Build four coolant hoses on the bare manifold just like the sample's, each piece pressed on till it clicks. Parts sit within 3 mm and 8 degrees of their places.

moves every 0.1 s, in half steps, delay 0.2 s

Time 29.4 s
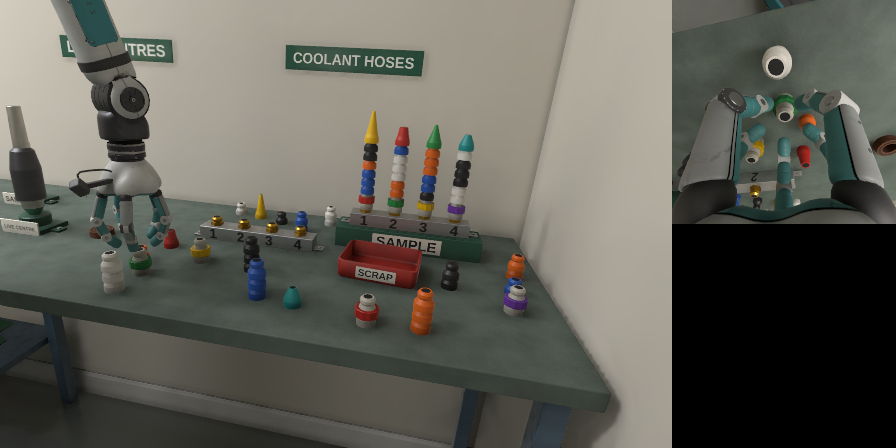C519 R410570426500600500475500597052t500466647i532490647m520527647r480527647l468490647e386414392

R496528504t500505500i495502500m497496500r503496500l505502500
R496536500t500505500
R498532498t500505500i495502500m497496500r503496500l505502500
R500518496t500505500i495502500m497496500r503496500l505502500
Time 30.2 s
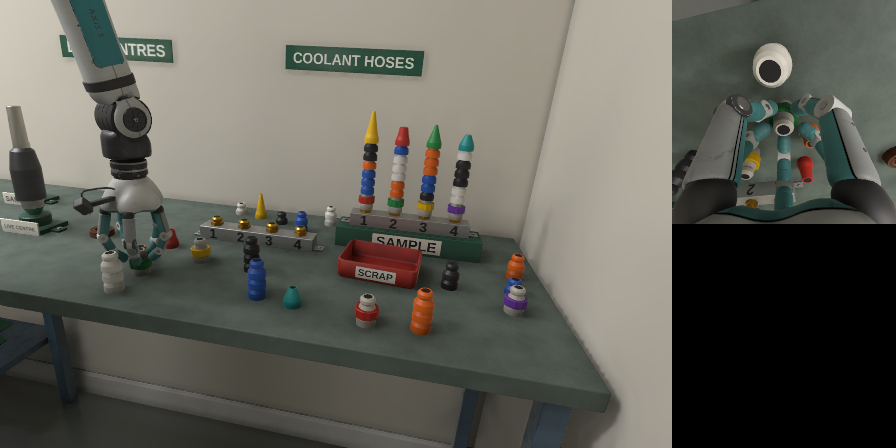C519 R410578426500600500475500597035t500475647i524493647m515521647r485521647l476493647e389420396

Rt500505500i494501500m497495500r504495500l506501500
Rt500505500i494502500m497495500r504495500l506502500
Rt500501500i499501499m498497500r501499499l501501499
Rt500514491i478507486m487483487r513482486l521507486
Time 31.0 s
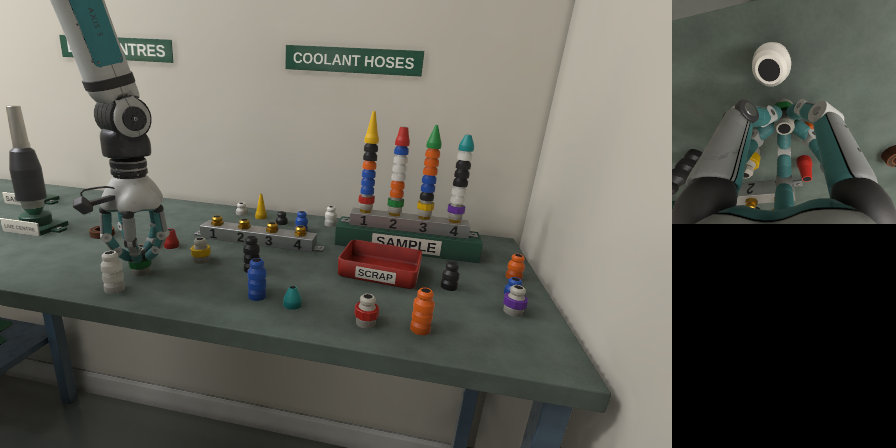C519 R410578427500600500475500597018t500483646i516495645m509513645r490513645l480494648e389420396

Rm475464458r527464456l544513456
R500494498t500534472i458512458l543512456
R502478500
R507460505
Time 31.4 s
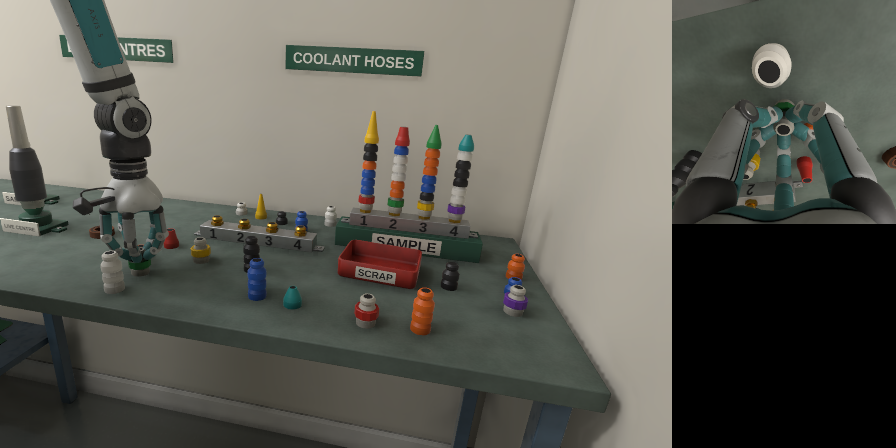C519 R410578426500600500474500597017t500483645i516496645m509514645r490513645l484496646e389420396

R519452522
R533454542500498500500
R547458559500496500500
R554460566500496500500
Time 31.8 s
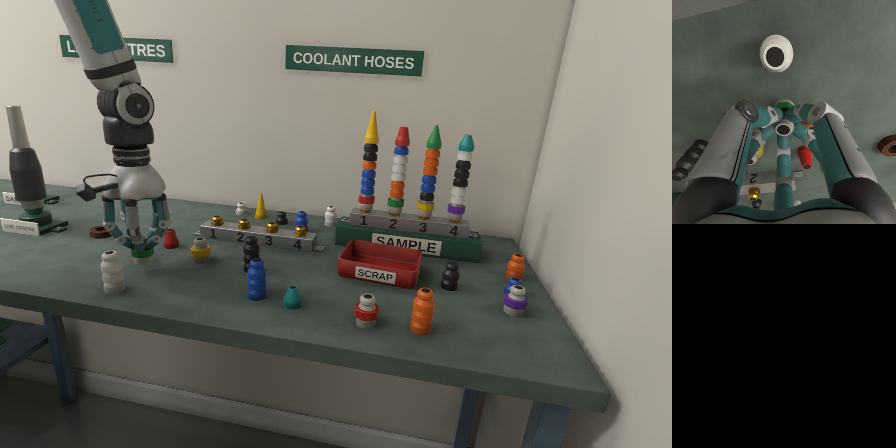C519 R413570430500600500474500597017t500483645i516496645m509514645r490513645l484496645e387416393

R558464570500496500500
R559470574502496500500
R561482575502496500500t500534471i458512459m475464458r528464455
R561490575500496498500
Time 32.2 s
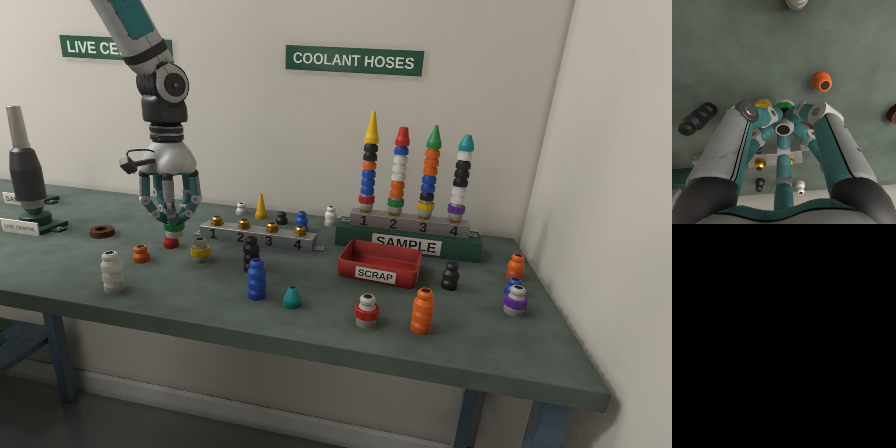C519 R425562445500600500471500596017t500483645i516496645m509514645r490513645l484496645e389419395

R561492575500496498500
R561492575502496500500
R556494566502496500500
R549498557
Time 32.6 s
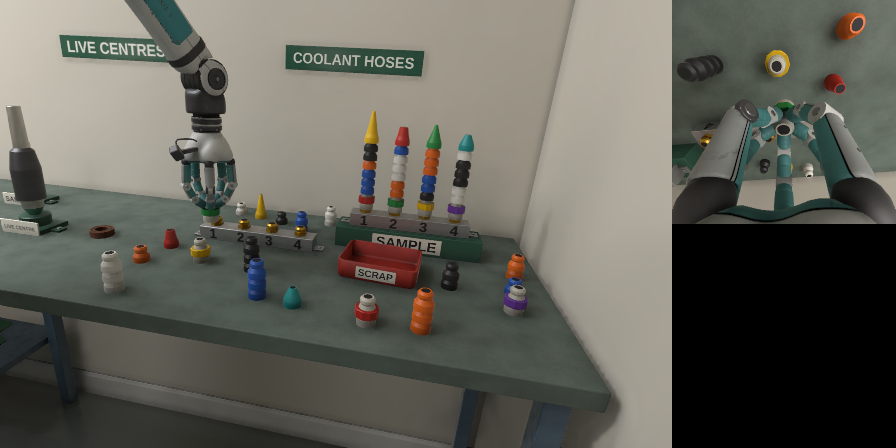C519 R439560463500600500468500595017t500483645i516495645m509514645r490513645l484496645e394431402

R535506542502498498500
R521514528
R509510511
hold
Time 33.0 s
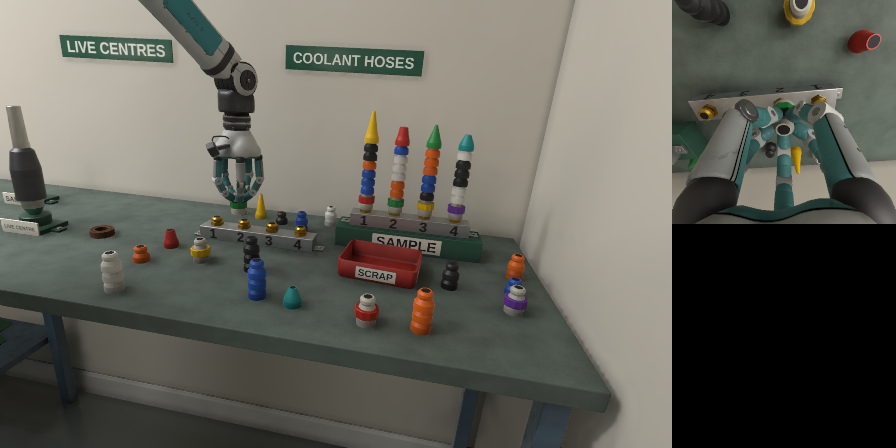C519 R449561475500600500466500594017t500483645i516495645m509514645r490513645l484496645e398443406

hold
hold
Ri458512460r527463454l543512457
hold
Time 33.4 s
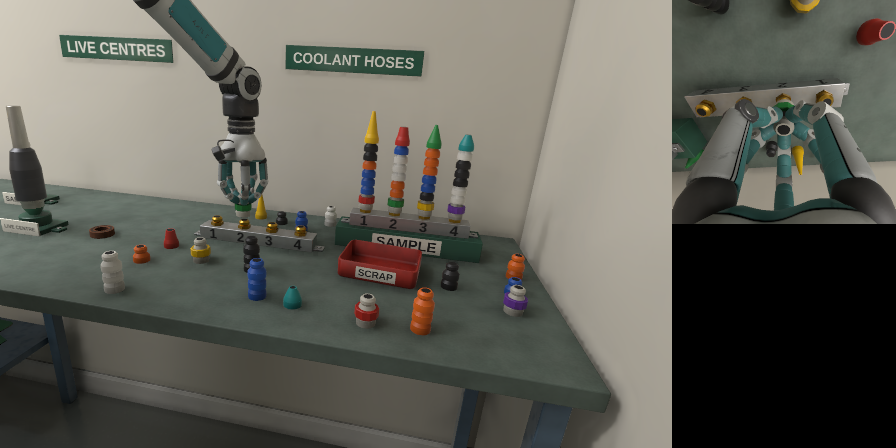C519 R450562475500600500466500594017t500483645i516495645m509513645r491513645l484496645e398443406

R500506498
R500518500
R500522500
R498518500t500535470i458512461m475464459l543511457
R498514498
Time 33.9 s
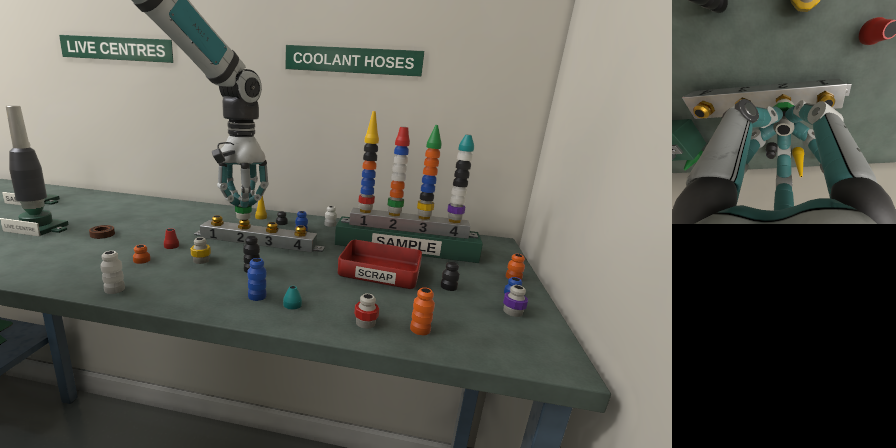C519 R450565476500600500466500594017t500483645i516495645m509513645r490513645l484496645e399446407

R496512498
R498508498
hold
hold
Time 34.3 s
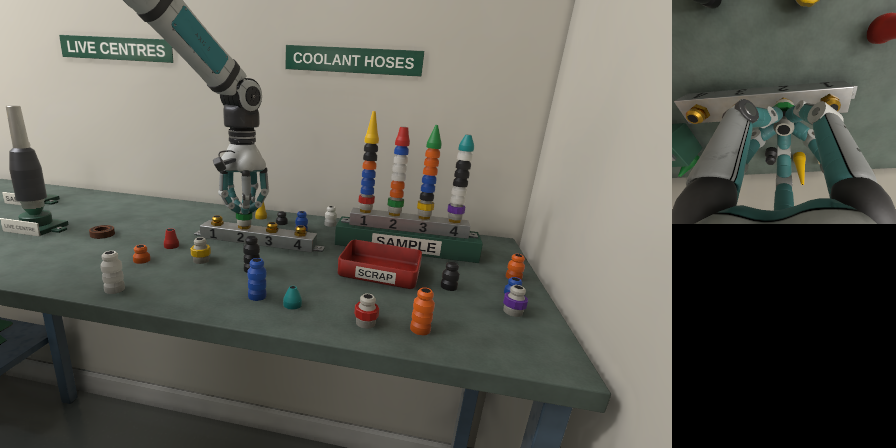C519 R450568476501600500466500594017t500483645i516495645m509514645r490513645l484496645e399448408

R498510498
R498514498
R498524496
R498532496t500534472i457513455m474464456r526463455l543513455
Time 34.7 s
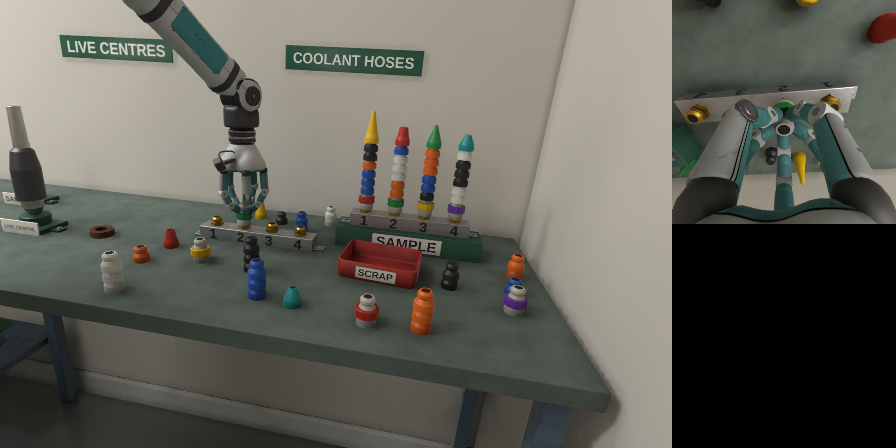C519 R450568476501600500466500594017t500483645i516495645m509513645r491513645l484496645e399448408

hold
R496532498500500502500
hold
hold
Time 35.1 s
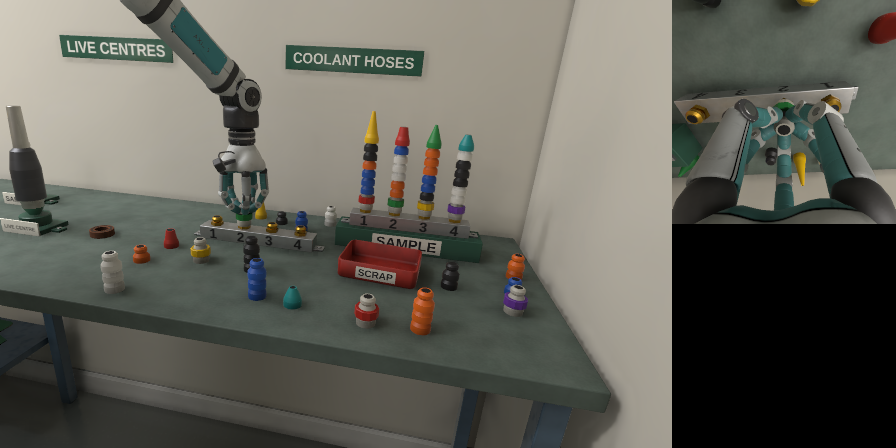C519 R450568476501600500466500594017t500484645i516495645m509514645r491513645l484496645e399449408

R498514498
R498498496
R498494496
hold
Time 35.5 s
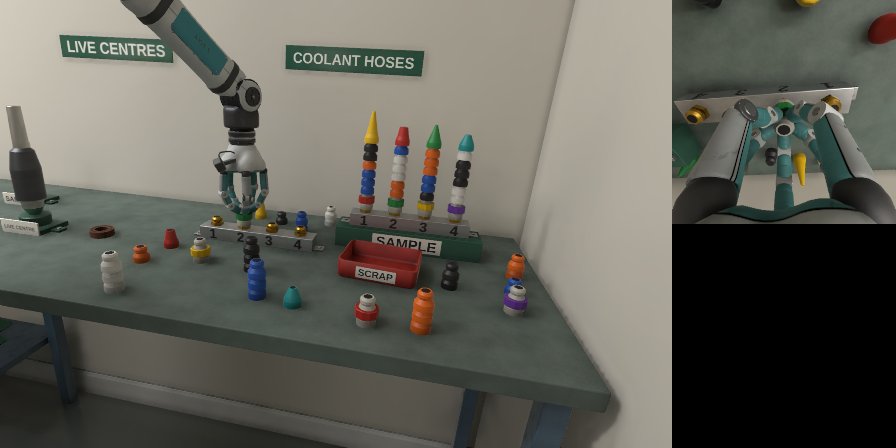C519 R450568476501600499466501594017t500483645i516495645m509513645r491513645l484496645e399449408

hold
Rt500504494i485505488m492488488r509487488l515504488
Rt500485498i509497500m506508500r494508500l491497500
Rt500487495m506508499
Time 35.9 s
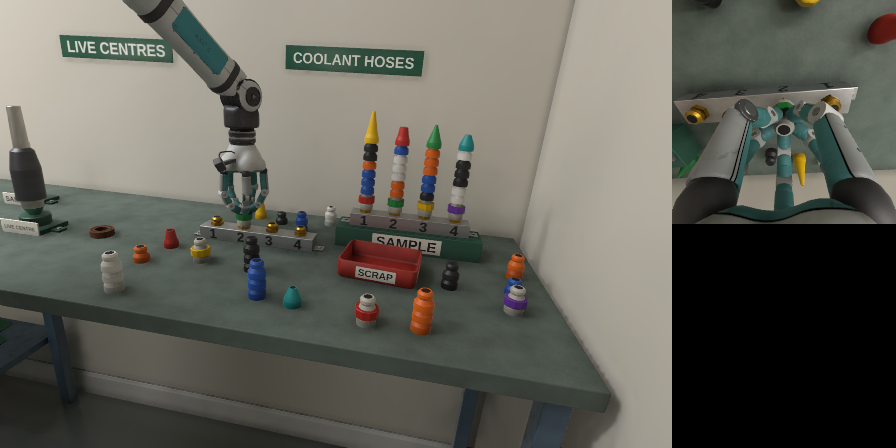C519 R450568476501600500466501594017t500483645i516495645m509514645r491513645l484496645e399448408

R498492496t500486496i510498499m506508499r495509499l490498499
Rt500494501i511497499m507510500r494510500l490497499
Rt500499505i508497501m504506502r496506501l492497501
Rt500502506i504498503m502503503r497503503l496498503
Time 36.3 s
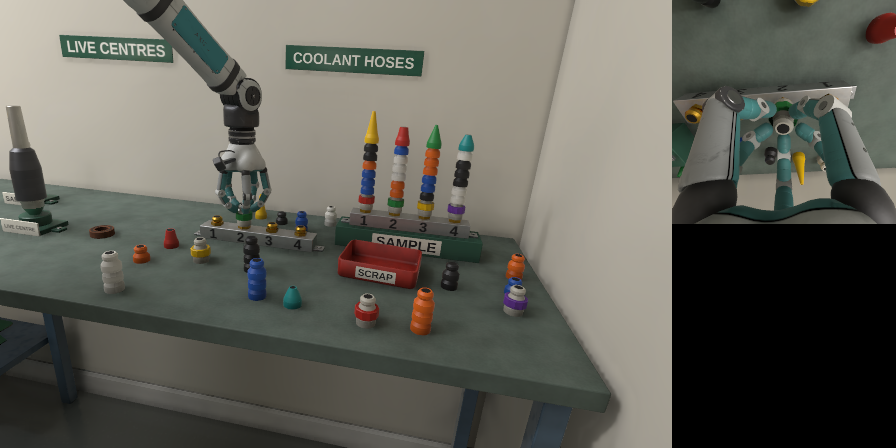C519 R450567476500600500466500594039t500469640i524493644m515521643r485521644l476493644e399447408

Rl499499503
Ri499500502
Rm500499501
Rl501500500
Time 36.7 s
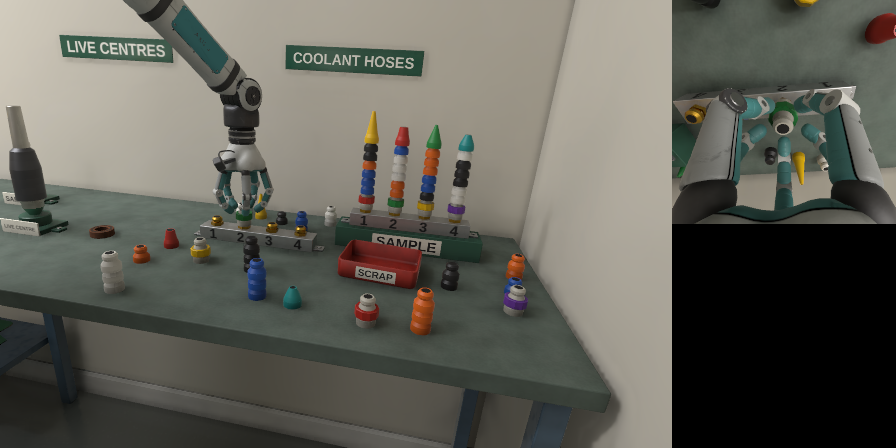C519 R450567476500600500466500594046t500470646i530490646m518525646r482525646l470491646e399448408

Ri499500500
R500494498t500501500i498500500m499499500r501499500l502500500
R500478496t500502500i496501499m497497499r502497499l504501499
R497462492t500508497i489504495m493491495r507491495l511503495
R487456475t500501499i498501499m499498499r501499499l502501499
R477462454500498500500t500498501i503499501m502502501r499502501l497499501
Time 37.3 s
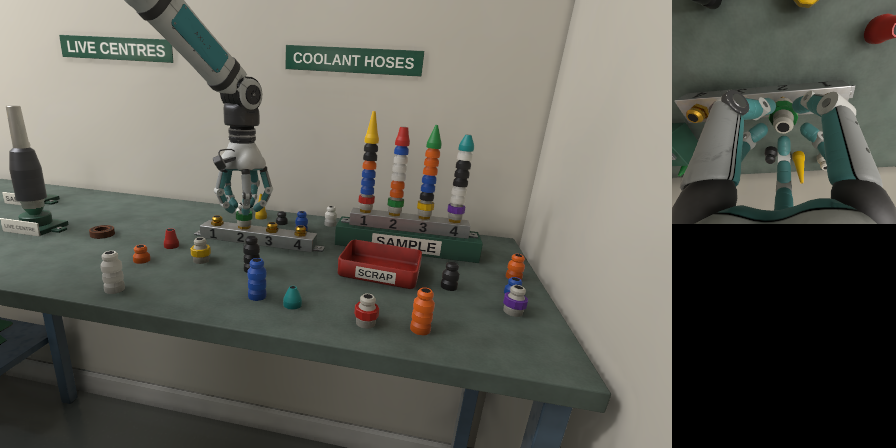C519 R450565476500600500466500594042t500471646i527491646m517523646r483524646l473491646e398444407

R466482433r497504503
R461506422500496500500
R458524418
R461532420500496500500
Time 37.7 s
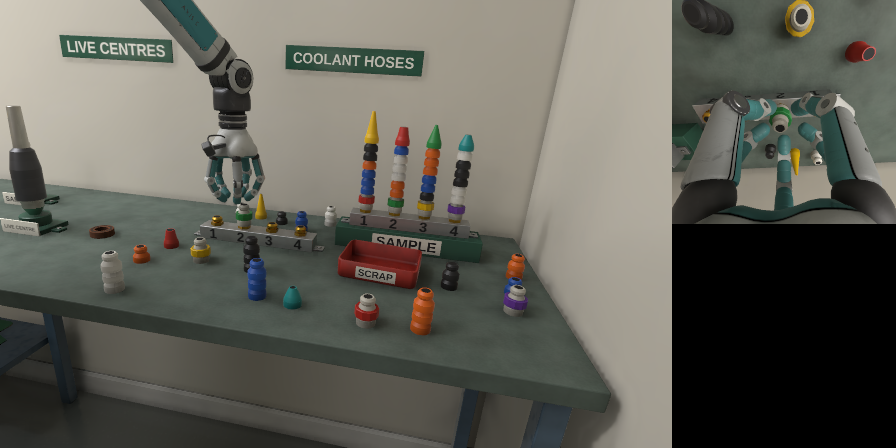C519 R444559465500600500465500594042t500471647i527491646m517523646r483523646l473491646e395431401

R463534428
R469532437498498500500
R477528454
R487526471
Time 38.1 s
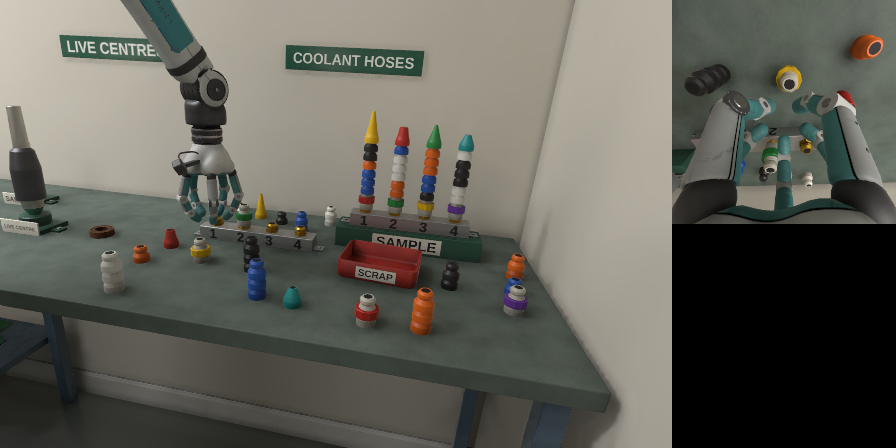C519 R437566451500600501463499593043t500470647i528491646m517523646r483524647l472491646e395426398

R492516485
hold
hold
hold
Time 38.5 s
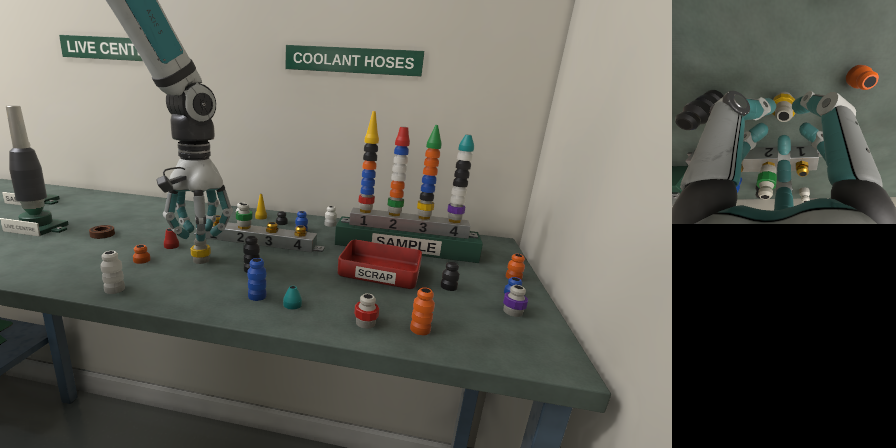C519 R434571444500600500463500593043t500470647i528491646m517523646r483524647l472491646e395426397

hold
R500522498t500502500i499500500m499499500r501499500l501500500
R500542496t500505500i496501500m497497500r503496500l504501500
R500532496t500505500
R502508498502498500500t500505500i496502500m497496500r503496500l504501500
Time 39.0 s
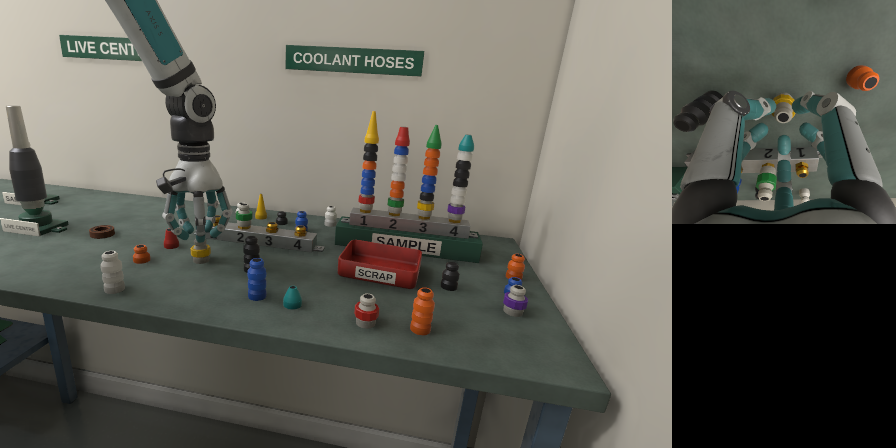C519 R433575444500600500463500593042t500471647i528491646m517523646r483523647l472491646e397430399

Rt500505500i496502500m498496500r503496500l504501500
Rt500505500i496502500m498496500r503496500l504501500
R498498498t500505500i495501500m497496500r503496500l504502500
Rt500505500i495501500m497496500r503496500l504502500
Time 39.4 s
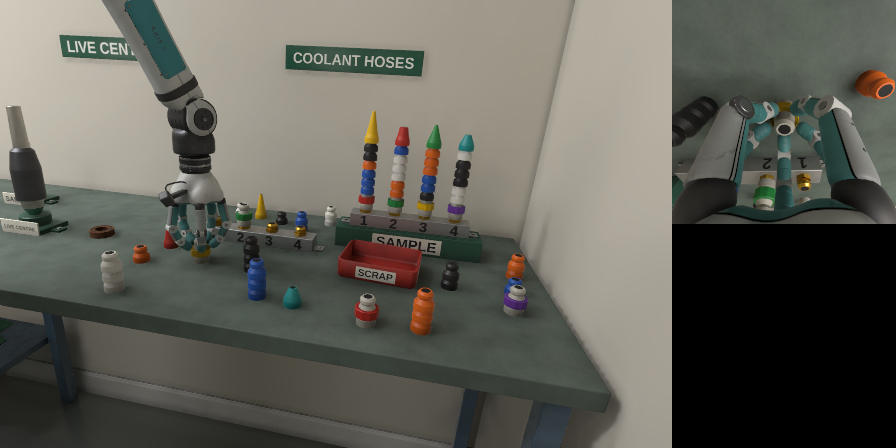C519 R434577444500600500462500592030t500478647i523493647m514519646r487519647l477492646e397430399

Rt500505500i495501500m497496500r503495500l504502500
Rt500500499i495502500m499500500r500500499l504501500
Rt500500499i500500499m500500499r500500499l504501500
Rt500503499i498501499m498498499r502497499l501500500
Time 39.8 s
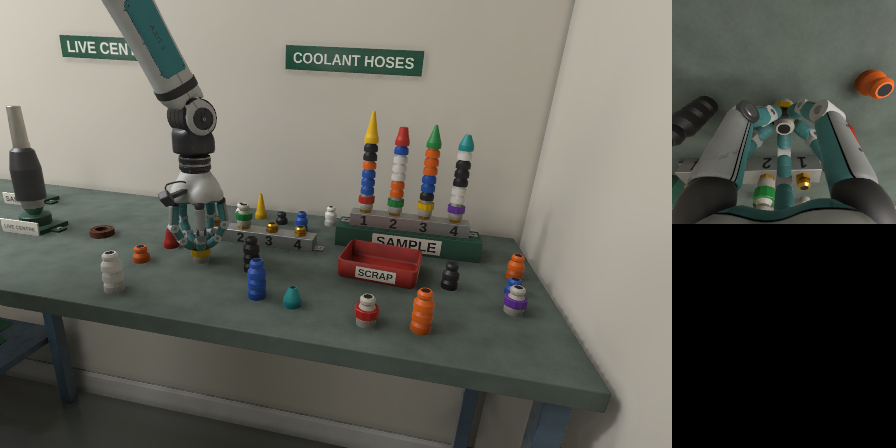C519 R434577444500600500462500592023t500482648i519494647m512516647r488516648l481494646e397430399

Rt500518491i478507487m486481487r514480487l520506488
Rt500531479i462512469m476467469r524466468l536511470
Rt500538468i454515452m472461452r529460450l544514453
Rt500534474i460513462m475465462r526465461l539513463
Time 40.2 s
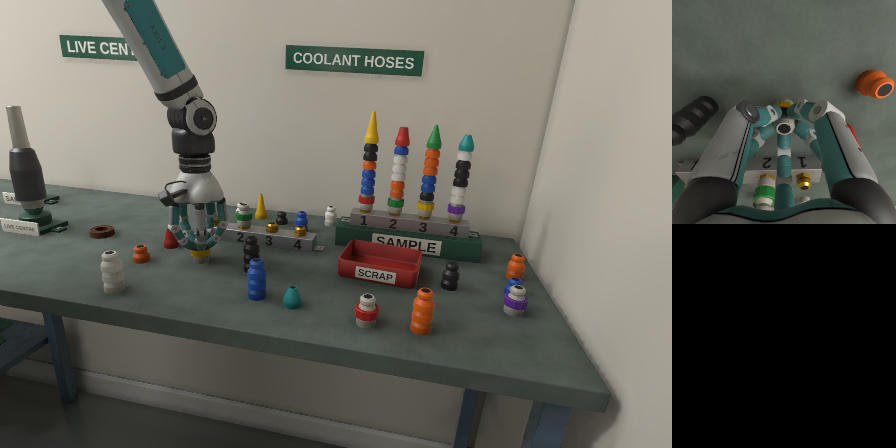C519 R434577444500600500462500592019t500483647i517494646m510515646r490514647l483495646e397430399

Rt500529479i465512471m479470471r523470470l533511472
Rt500529480i466512472m480470472r522470472
hold
hold
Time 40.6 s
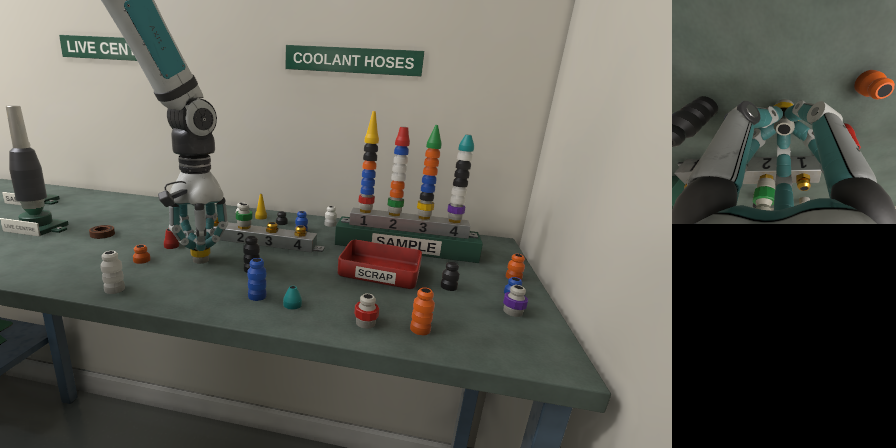C519 R434577444500600500462500592018t500483647i516494646m509514646r490513646l484495645e397430399

R502476500
R509456507
R527450523500502500500
R547456539500504500500
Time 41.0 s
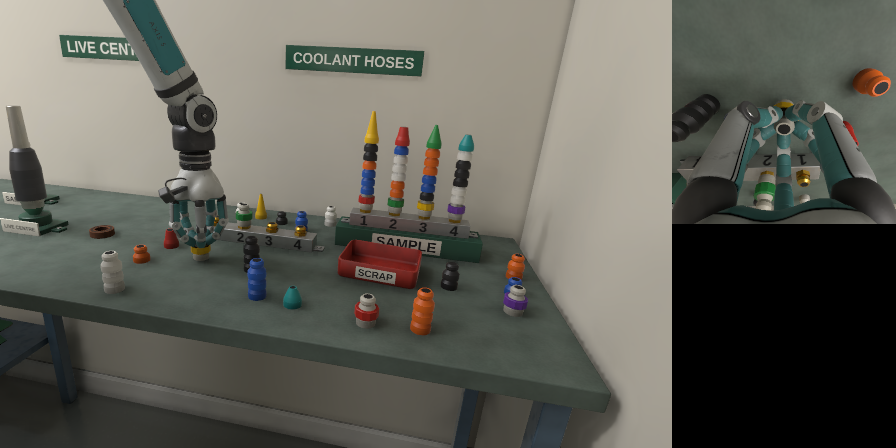C519 R435573445500600500462500592018t500483647i516494646m509514646r490513646l484495645e396428398

R564458551500506500500
R573460560500506500500
R576460564500506500500
R574462562500506500500
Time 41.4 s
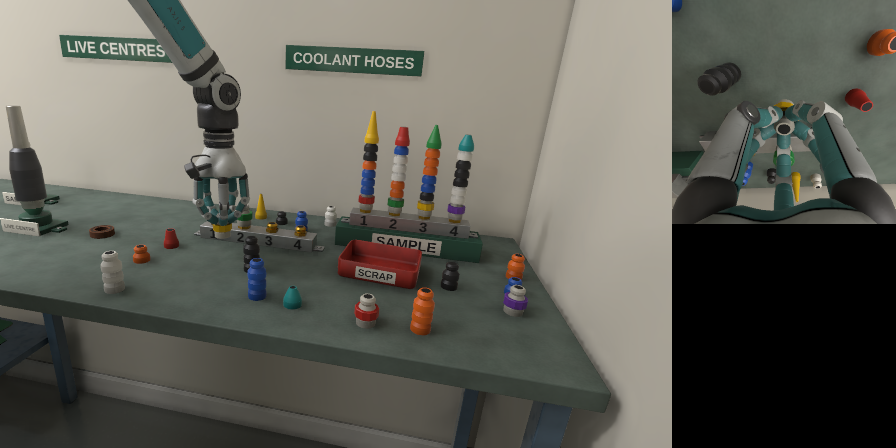C519 R448564456500600500465500594018t500483647i516494646m509514646r490513646l484495645e399432399

R569476556502506500500
R560496551502504500500t500531477i464512469m479468469r524469468l534512470
R545512537
R527520523502502498500t500534474i461513464m477465464r526466463l538513465
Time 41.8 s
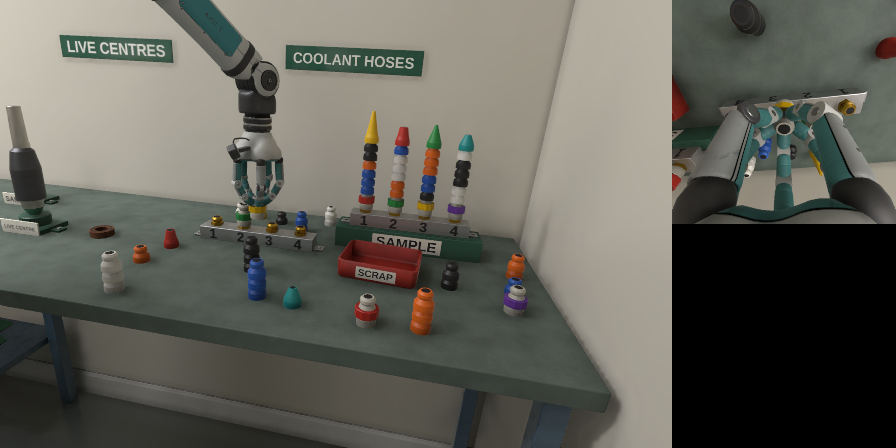C519 R463560469499600500469500595018t500483647i516494646m509514646r490513646l484495645e404446403

R511512509t500533474
R502502500t500529479i466512472m481469472r523471471l532511473
hold
hold
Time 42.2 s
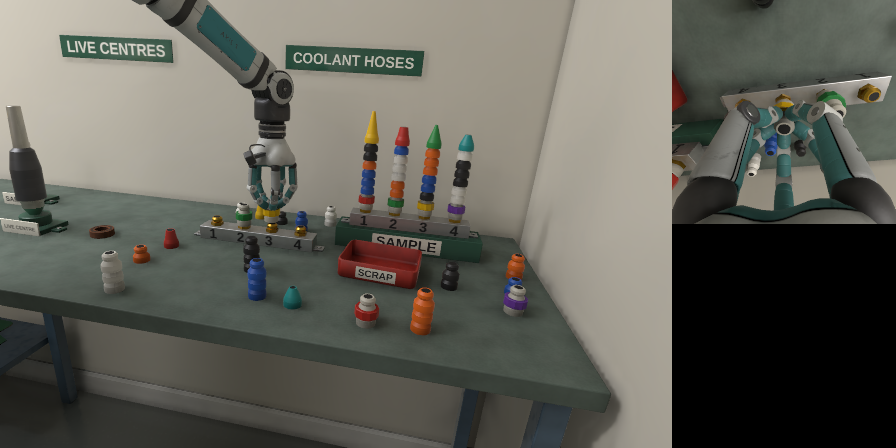C519 R467563472500600500470500595018t500483647i516494646m510514646r490513646l484495645e406453404

hold
R500508498
R500518498
R498520498
R498514498
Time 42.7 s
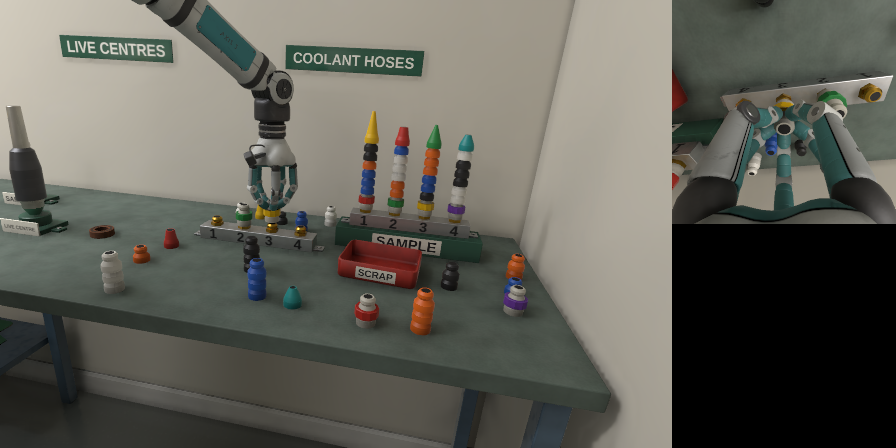C519 R467564472500600500470500595018t500483647i516494646m510514646r490513646l484495645e406455404

R498512496500500500500t500531476i464513469m480467469r524469468l534512470
R498514496t500530478i466512472m481469472r523471471l532511473
R498522496t500531477i464512470m480467470r524469469l534512471
R498532496t500534473i461513464m478464464r526466463l538513465
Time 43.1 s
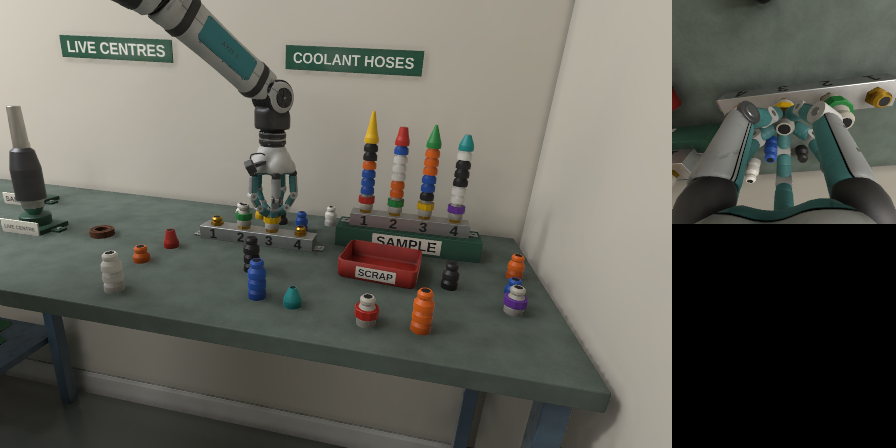C519 R467567472500600500470500595018t500484646i516494646m510514646r490513646l484495645e407457405

R498532498t500536471i457514457m474463457r527463456l541513458
Rt500537469i456515454m473462454r528462453l542513455
hold
Rl542514456
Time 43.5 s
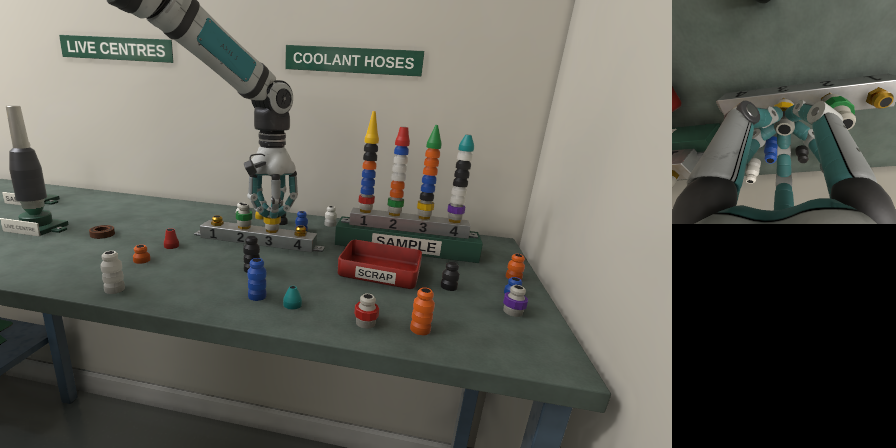C519 R467568472500600500470500595018t500484646i516494646m510514646r490513646l485495645e407459405

R498528496
R498514496
R498498496
R498494496
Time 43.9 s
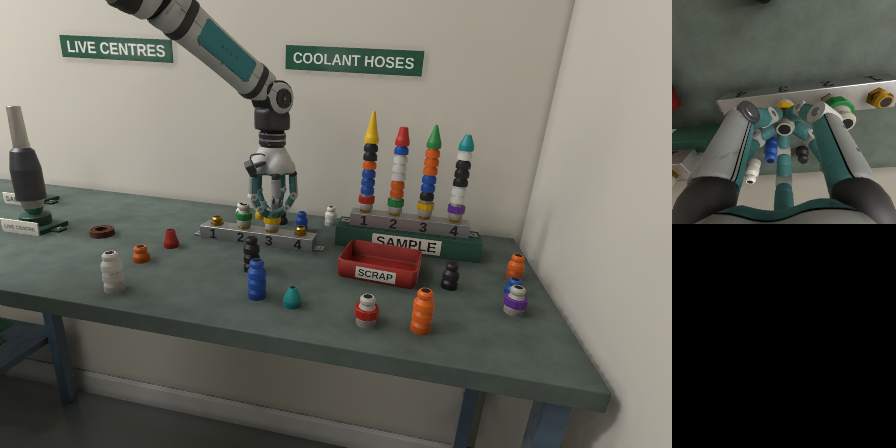C519 R467568472500600500470500595018t500484646i516495646m510514646r490513646l485495645e407459405

hold
hold
Rt500534473i459514459m475464459r526464459l539512461
Rt500521485i470510475m482474475r519473474l528509477
